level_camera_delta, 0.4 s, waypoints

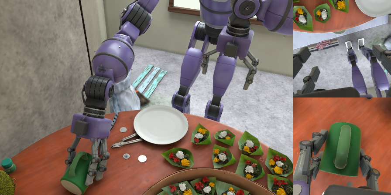R -184 614 400, -19 74 -64, -92 9 38, 76. L 266 462 661, 0 100 0, -90 0 43, 128. Camera 1403, 0 64 77, 100 -1 0

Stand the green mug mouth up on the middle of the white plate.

R506454506509500496487 L500500500500500500500
